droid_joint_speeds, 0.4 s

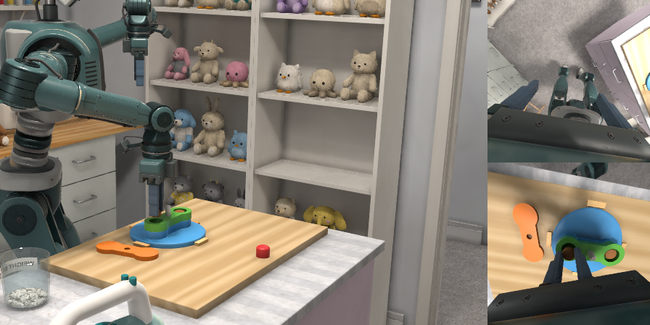R joints 79 102 -97 126 -99 74 46, 275 -430 97, -1 0 -100, 35 94 0, 22. L joints 107 40 -73 133 -61 100 -82, 263 118 316, 0 0 -100, 0 -100 0, 110. Torso joints 459. Base. Camera 166 -1948 585, 19 95 -24, 98 -19 3

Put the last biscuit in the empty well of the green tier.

[-0.06, -0.04, -0.06, -0.04, -0.06, -0.11, 0.02, 0.82, 0.00, 0.00, 0.00, 0.00, 0.00, 0.00, 0.00, 0.00, 0.000, 0.000, 0.000, 0.000]
